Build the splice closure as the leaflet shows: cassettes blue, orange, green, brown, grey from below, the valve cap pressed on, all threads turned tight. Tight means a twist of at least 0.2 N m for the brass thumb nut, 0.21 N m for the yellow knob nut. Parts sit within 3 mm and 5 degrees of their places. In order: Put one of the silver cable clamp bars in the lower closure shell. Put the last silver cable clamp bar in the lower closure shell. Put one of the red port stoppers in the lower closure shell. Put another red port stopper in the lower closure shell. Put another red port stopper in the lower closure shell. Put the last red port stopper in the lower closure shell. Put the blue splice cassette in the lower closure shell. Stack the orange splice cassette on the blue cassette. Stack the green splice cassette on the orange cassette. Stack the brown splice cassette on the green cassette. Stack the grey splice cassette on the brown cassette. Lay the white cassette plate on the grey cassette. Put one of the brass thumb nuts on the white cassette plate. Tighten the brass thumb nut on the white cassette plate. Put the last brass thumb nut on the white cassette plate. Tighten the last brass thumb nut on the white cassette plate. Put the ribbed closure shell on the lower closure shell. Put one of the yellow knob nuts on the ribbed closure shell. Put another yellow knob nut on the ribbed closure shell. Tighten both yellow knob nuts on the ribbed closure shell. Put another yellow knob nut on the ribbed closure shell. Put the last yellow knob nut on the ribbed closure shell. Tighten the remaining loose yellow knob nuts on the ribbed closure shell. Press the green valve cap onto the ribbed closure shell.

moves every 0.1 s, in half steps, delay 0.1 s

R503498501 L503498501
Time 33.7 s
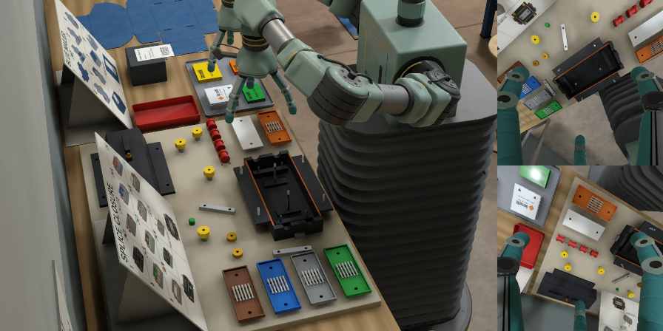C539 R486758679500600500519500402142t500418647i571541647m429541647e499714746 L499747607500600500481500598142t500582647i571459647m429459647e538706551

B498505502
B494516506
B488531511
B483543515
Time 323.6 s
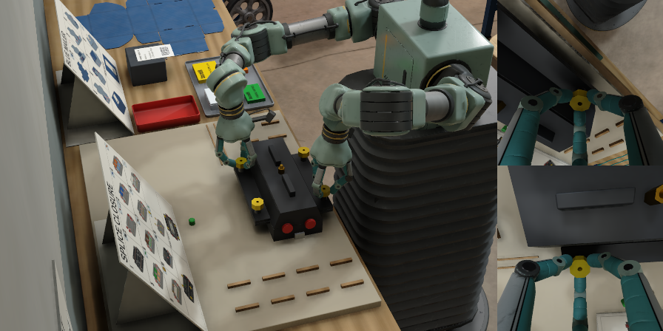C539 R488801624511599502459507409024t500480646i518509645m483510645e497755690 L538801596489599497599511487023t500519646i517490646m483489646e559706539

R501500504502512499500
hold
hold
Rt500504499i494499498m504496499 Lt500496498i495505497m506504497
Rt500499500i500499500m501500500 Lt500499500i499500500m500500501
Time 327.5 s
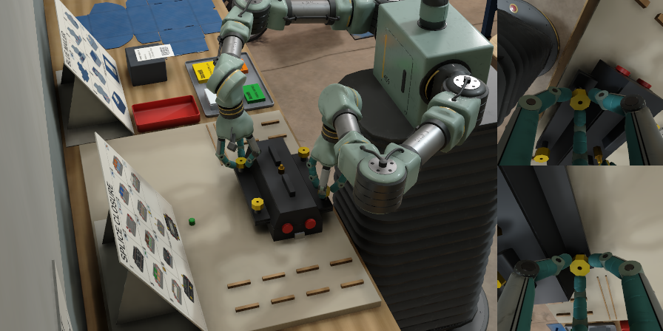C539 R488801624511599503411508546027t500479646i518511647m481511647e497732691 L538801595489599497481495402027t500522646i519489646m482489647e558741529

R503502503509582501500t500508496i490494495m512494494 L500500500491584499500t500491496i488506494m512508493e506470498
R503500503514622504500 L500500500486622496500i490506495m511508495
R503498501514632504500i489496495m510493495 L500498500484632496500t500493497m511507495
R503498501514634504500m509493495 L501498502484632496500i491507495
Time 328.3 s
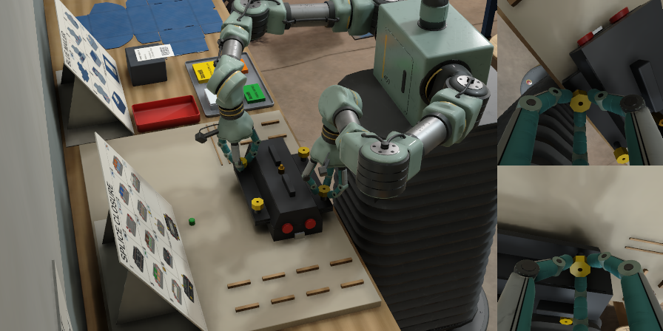C539 R488801624511599503528494596024t500480645i518509645m483511646e497737691 L538801595489599497401489501024t500520646i517489645m483490645e559731530

R503498503514634504500 L500498500484634496500i491508496m511505496e501458510
R503498503514634504500 L501498502484634496500
R503498501516634504500i488497495e500528494 L501498502484634496500
R503500501515634502500 L501498502484634496500
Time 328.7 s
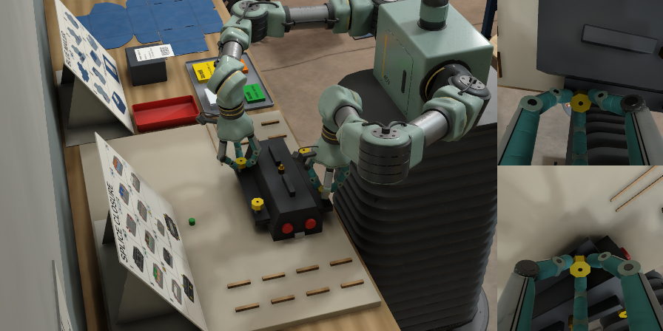C539 R488801624510599502585490552024t500480645i518509645m483511646e496740692 L538801595489599497426494567023t500520646i517490646m484490645e559725531

R503500501515632502500 L501498502484634496500e498460515
R503498501514632504500 L501498502484634496500
R503498501516632504500 L501498502484632496500
R503500501516634504500i488497495m509491495 L501500502484632496500
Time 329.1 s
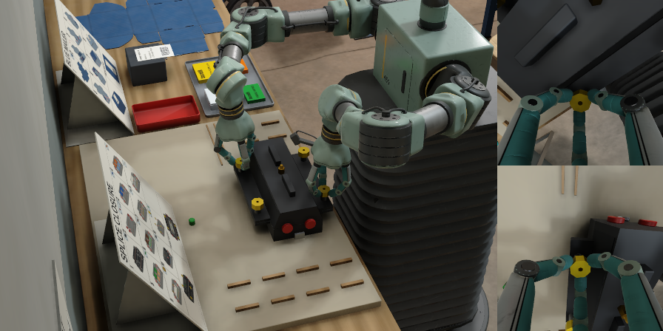C539 R488801624510599502592491463024t500480645i518509646m483510646e496745692 L538801595489599497509504600023t500520645i517490646m484489645e559717534

R503500501516634504500e503532495 L501500502484632496500
R503498501516634504500 L501500502484632496500i490508494
R503500501514634504500 L501498502486632496500
R501500502514634504500 L501498502486632496500e500464521
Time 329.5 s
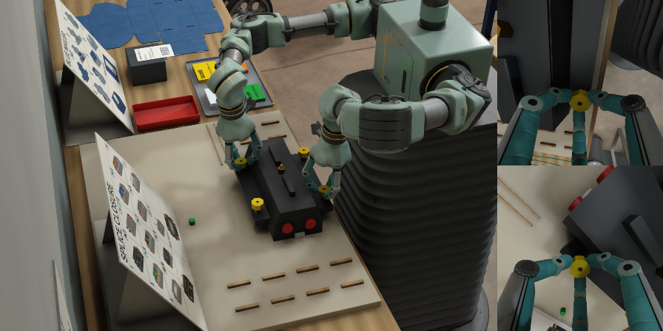C539 R489801624511599503544498410024t500480645i517509646m483510645e496749691 L538801595489599497572510569023t500520645i517490646m484489646e559712536

R501500504514634504500 L501500502484634496500
R501500504515634502500 L501500502484634496500e496478516
R501500504513608500500i488498495m508492496 L503500501487608498500
R503500503508564500500 L503500501493564498500e499504498
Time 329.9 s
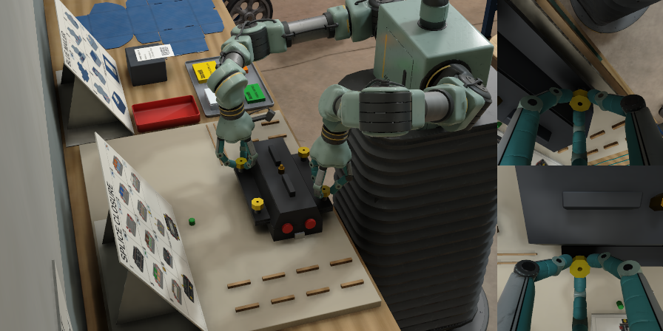C539 R488802624511599503457507410024t500479645i517509646m483509645e497755690 L538801595489599497598511486023t500520645i517490646m484489646e559706539

hold
hold
R501500504500500500500
Lt500494498m510507495
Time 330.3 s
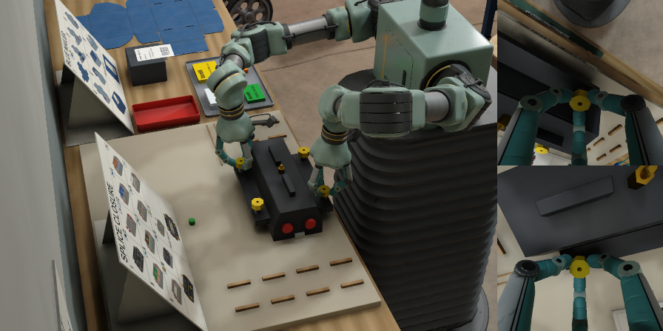C539 R488802624511599503447508415024t500479646i517510645m483509645e497756690 L538801595489599498596510474023t500520645i517490646m484489646e559706539

Rt500504499i494499498m504496498 Lt500497499i495504497m505504497
Rt500501500i499500500m501500500 Lt500499500i499500500m501500500
Rt500499500i501501500m499501500 Lt500502500i501499500m499499500
Rt500497500i502501500m498501500 Lt500503500i502499500m498499500
L501498502t500503500i502499500m498499500
hold
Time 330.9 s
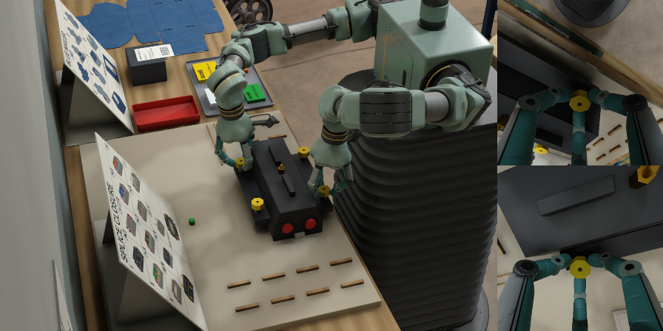C539 R488802624511599503447508415028t500477646i519511646m481511645e497756690 L538802595489599497596510475028t500522645i519488646m482487647e559706539

R503496501t500500499 Lt500499500i501500500
Ri500501500 Lt500501500i502499500m497499500
R503492501497476499500t500501500 L503494503503476501500t500502501m497500500
R501486502491432499500e497480499 L505488503507432502500i502499501m497500500
R498482501487392498500t500499501i502501500m498501501e497472497 L505484503511392503500t500502501
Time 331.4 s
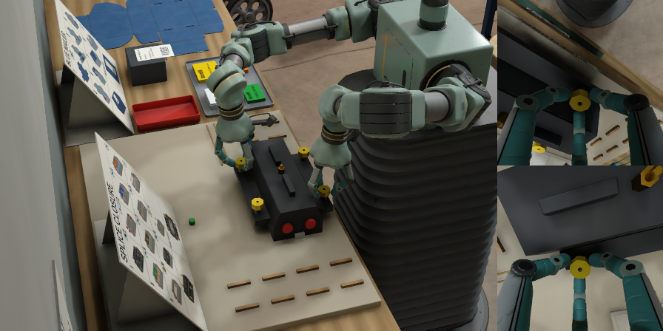C539 R488801624511599503461507408030t500477646i519512646m480511645e497754690 L538801595489599497599511490034t500525646i521487646m479487647e560707539

R499482503486372496500t500498501m498502501 L505482503514374504500
R501486502486368496500i502501501m498502501 L503486503514368506500i501500500
R501492502486366496500 L503492501514368506500
R501496502484368496500t500499500m499501500 L501496502514366504500
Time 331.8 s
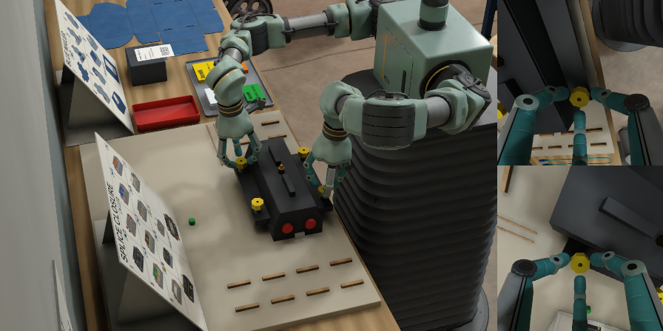C539 R488799624511599503529500404034t500475646i521513646m479512646e496750691 L539799595489599497582511556035t500525646i522487647m478487647e560710536

R501498504484368496500i501500500 L501498502516368504500
R501498504484368496500 L501498504516368504500e496534489
R501498504484366496500 L503498503514368506500
R503496501486368496500 L503498503514366504500
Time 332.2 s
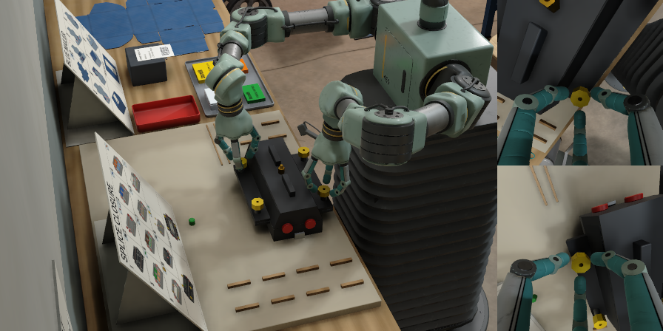C539 R488799624511599503590491457035t500474646i522513647m478513646e496744692 L538799595489599497514504599036t500525646i523487647m478487647e560717533

R503496501486368496500e502482493 L503498501514366504500
R503496501486368496500 L501498502514368504500
R503498503484366496500 L503498501514368506500e499534490
R501496504484368496500 L503498501514368506500
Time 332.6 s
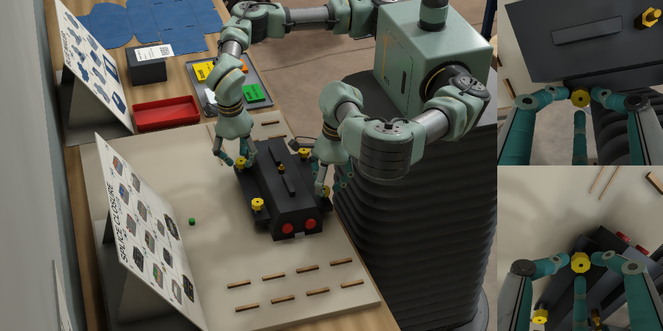C539 R488799624511599503588489547035t500474646i522513647m478513646e497739691 L539799595489599497429494571036t500525646i523487647m478487647e560725531

R501498504484368496500 L503498503514366506500
R501498502484368496500 L501498504516368504500
R503498501484366496500 L501498504516368504500
R503498501486366496500 L501498502516368504500e500534492
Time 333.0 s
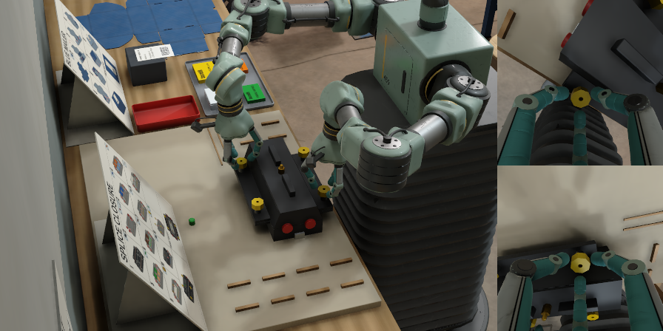C539 R488799624511599503525495597035t500474646i522513647m478513646e497735691 L539799595489599497401489496036t500525646i523487647m478487647e559731530

R503498503486368496500 L501500502514366504500
R503502503486368496500t500505500i496498500m504498500 L501502502514366504500t500495500i496503500m504503500
R503506503484368496500e500502500 L501506502514366504500
R503510503484366496500i496498500m504498500 L501508502514368504500t500495500i495503500m504503500
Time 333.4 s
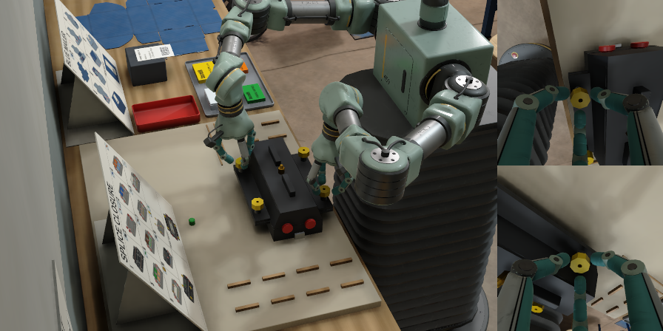C539 R488800624511599503446503584030t500478646i520511647m480512646e497733691 L538800595489599497437491423029t500522647i520489647m480489647e558738529

R505512503484368496500t500501500i499500500m500499500 L498510501514368504500t500499500i498501499m502501499
R503508503t500503499i495497498m505497498 L499510503509418503500t500496498i494503497m506504497
R503504503500502500500t500508497i491495496m509495496 L501506502500506500500t500492497i489506495m511507495
R501500504509580501500t500510496i488493494m512494494 L501502502491588499500m511507495
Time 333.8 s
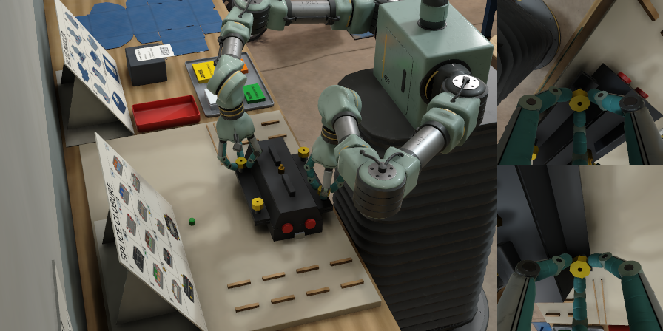C539 R488802624511599503411508545025t500479646i518510646m482510646e497733691 L538801595489599497483495402025t500520646i518490646m482489646e558744529

R501500504513620502500m511494495 L501500502484630496500t500492497i489506495m512507495e502456499
R501498504514630504500t500505498i492497497m506496497 L501500502484640496500m513506494
R501498504514630504500t500506497i491497496m507495496 L501500502482640495500
R503498503514630504500t500507497i489497496m508494496 L501500502484640495500i490507495
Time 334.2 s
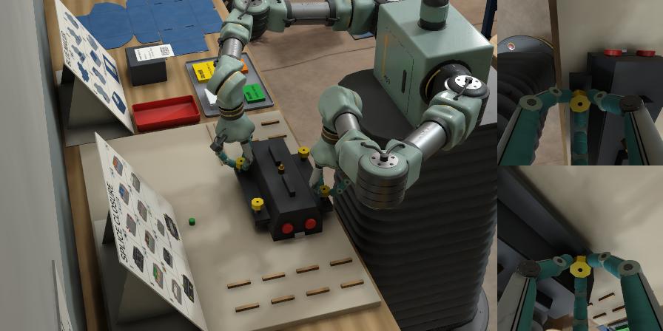C539 R488802624511599502467501594024t500480646i518509646m483511646e497735691 L538801595489599497417489445024t500519646i517490646m482490646e558737529

R503498503516630504500t500509496i488496495m509493495 L503500501482642495500
R503498503516630504500e498524494 L503500501484642496500
R503498503516630504500t500508497 L502498499484642496500m512505496
R503500503514632504500m509492495 L502498499484640496500e504458507
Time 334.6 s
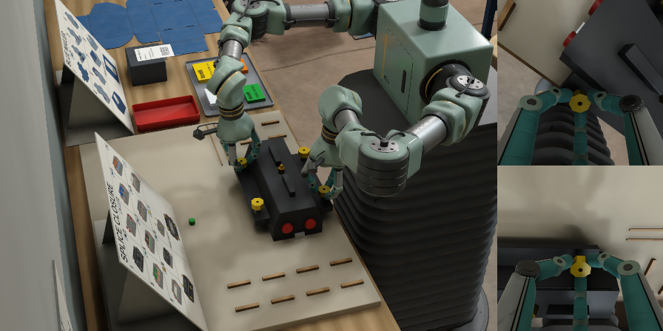C539 R488802624511599503535493593024t500480645i518509646m483511646e497737691 L538802596489599497402490518024t500519646i518490646m483490645e558732530

R503500503514632504500 L500500500482640497500
R503498503514630504500 L501500502482642497500
R503498501515630502500 L500500500482642497500
R503498501515630502500i488497495 L500500500484642496500e501458516
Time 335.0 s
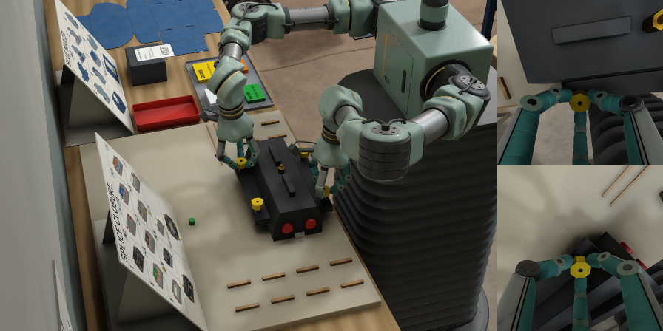C539 R488802624510599502595489528024t500480646i517509646m483511646e496742692 L538802595489599497460498592024t500519646i518490646m482490645e559723532

R504498501515630502500 L500500500484640496500t500492496i489508494m512504495
R504498501516630504500 L500500500482640497500
R504500501516630504500 L500500500482640497500
R503500501514630504500e501536491 L500500500482642497500
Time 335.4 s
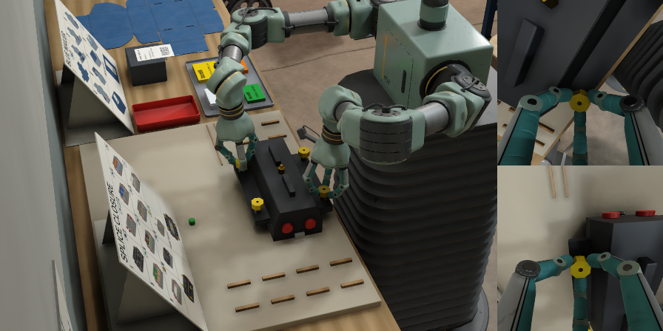C539 R488802624511599503591491459024t500480646i517509646m483510645e496745692 L538802595489599497533506594024t500519645i518490646m483490645e559717534

R503500501514630504500 L499500503484642496500
R503500501514630504500i487498495m508492496 L499500503484642496500
R503500501514630504500 L499500503484642496500
R503500501514630504500 L499500503487616498500
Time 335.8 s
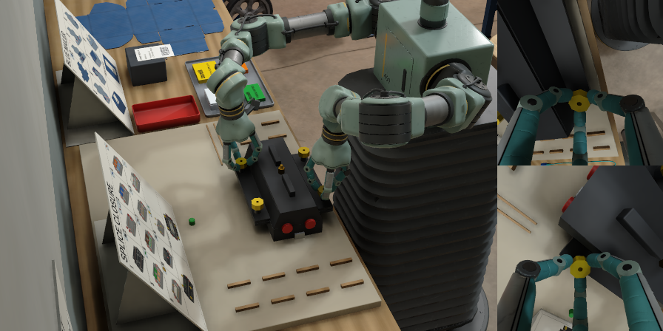C539 R489802624511599503533499406024t500480646i517509646m483510645e496751691 L538802595489599497593511535024t500519645i518490646m483490646e559710537

R501500502514630504500 L499500503491570499500
R501500502511606503500
R501500502506564500500
hold
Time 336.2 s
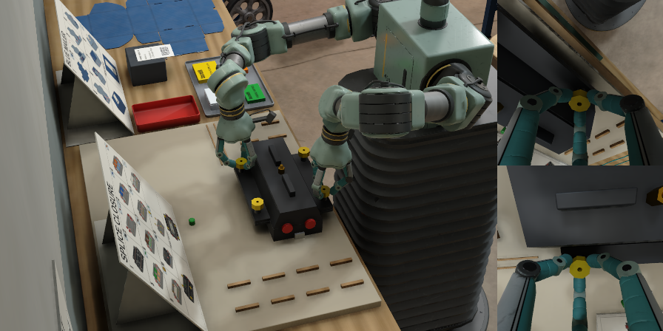C539 R489802624510599502459507409024t500479646i517509646m482509645e497756691 L538802595489599497599511494024t500519645i518490646m482490646e559707539

R501500502502506499500
hold
Lt500493498m513504495
Rt500505498i494499497m504497498 Lt500496499i495504498m507502498
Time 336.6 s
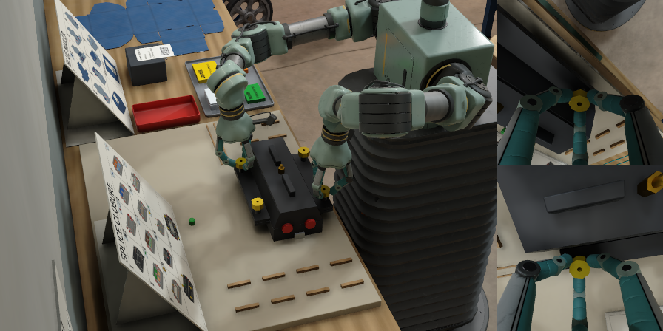C539 R489802624510599503456507410024t500479646i517509646m482509645e497756690 L538802595489599497599511494024t500519645i518490646m482489646e559707539

Rt500501500i500500501m501500500 Lt500500499i499500500m500501500
Rt500498500i501501500m499501500 L501500502t500501500i501499500m499499500
Rt500497500i502501500m498501500 Lt500502500i502499500m498499500
Rt500497499i503502499m497502500 Lt500502500i502499500m498498500
L501498502
R503496503m499500500
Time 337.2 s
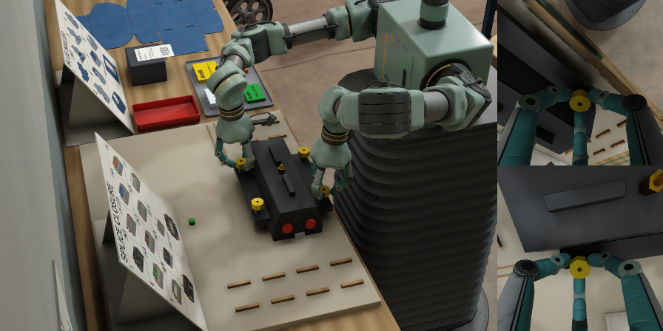C539 R488802624511599503456508410029t500476646i519510646m480510645e497756690 L538802595489599497599511494029t500522645i520489646m480489646e559707539

Rt500499500i502502500m500501500
R503492503496476499500i502501501m499501501 L503494503503476501500e504500499
R501486502491434499500 L505486503507432502500
R498482501489396497500i501501501m499501501 L505482503511392503500
